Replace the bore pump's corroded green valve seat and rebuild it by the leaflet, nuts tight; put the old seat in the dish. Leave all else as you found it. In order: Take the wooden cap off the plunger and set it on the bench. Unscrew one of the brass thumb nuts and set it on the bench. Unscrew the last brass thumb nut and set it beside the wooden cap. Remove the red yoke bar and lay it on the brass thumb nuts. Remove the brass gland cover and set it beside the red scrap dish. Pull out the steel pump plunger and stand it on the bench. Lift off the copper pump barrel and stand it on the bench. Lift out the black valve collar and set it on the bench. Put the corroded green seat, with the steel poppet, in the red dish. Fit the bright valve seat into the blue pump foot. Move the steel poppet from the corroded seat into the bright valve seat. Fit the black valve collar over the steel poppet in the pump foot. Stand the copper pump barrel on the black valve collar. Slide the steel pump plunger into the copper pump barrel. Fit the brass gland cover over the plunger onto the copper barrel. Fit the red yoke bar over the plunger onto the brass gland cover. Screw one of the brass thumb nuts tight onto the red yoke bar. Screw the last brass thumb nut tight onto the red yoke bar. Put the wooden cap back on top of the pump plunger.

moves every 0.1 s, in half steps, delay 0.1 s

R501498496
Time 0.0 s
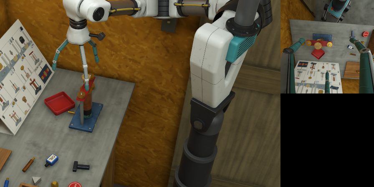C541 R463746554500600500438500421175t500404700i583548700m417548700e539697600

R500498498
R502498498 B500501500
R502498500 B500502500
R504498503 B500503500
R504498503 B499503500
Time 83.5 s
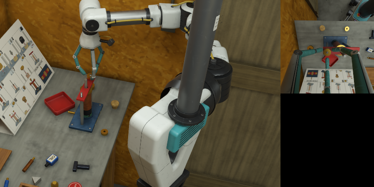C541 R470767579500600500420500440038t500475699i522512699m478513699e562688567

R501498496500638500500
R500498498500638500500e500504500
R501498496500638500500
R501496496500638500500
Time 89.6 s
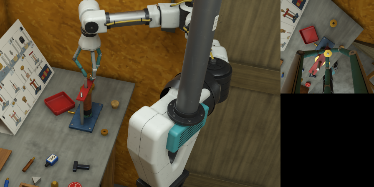C541 R470769579500600500599500488023t500484698i517509699m485509698e561687567

R503496496
hold
Rt500523491i464483483
hold
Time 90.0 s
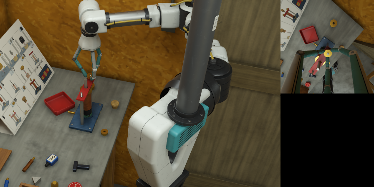C541 R470769579500600500599500488023t500484698i518509699m485510698e561687567

Rt500520493i469486486m530488487
R502496498500504500500t500508498i487494496m513495496
R504496499500510500500t500499500i500500501m500501500
R504496499500528500500t500499500i501500500m499501500
R502496498502548500500t500499500i501501500m499501500
R502494498502580500500t500499500i501502500m499501500
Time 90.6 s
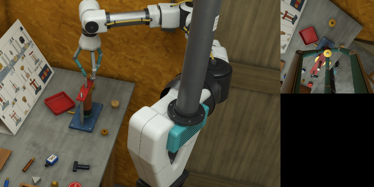C541 R470769579500600500597500475028t500481699i520510699m483511699e562687567

R500490498500606500500t500498500i503502500m497502500
R501488496500626500500t500497499i502501499e500500500
R501486496500634500500t500498499e502494500
R501488496500636500500t500498500i500501500m499500500
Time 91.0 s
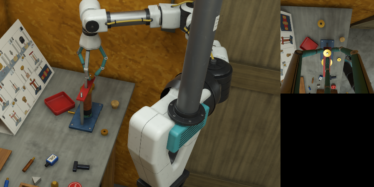C541 R471767579500600500555500416034t500478698i522511699m480513699e562687567

R501492496500638500500m499500500
R501496496500638500500t500498501m499500500
R500498498500638500500t500498501m498500500
R498498498500638500500e500500500
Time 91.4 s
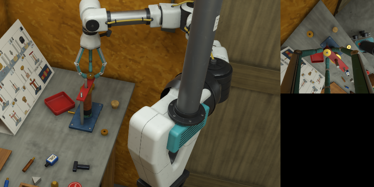C541 R471767579500600500480500402037t500475699i522512699m478513699e562688567

R499498496500638500500
R501498496500638500500
R501496496500638500500
R500498498500638500500
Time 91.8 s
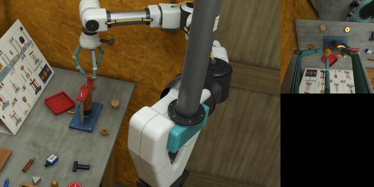C541 R470767579500600500423500437038t500475699i522512699m478513699e562688567

R501498496500638500500e498506500
R501498496500638500500
R501496496500638500500
R501498496500638500500e498506500
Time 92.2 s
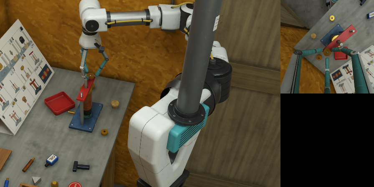C541 R470767579500600500400500509038t500475699i522512699m478513699e562689567

R500498498500638500500
R500498498500638500500
R500498498500638500500e500502500
R501498496500638500500
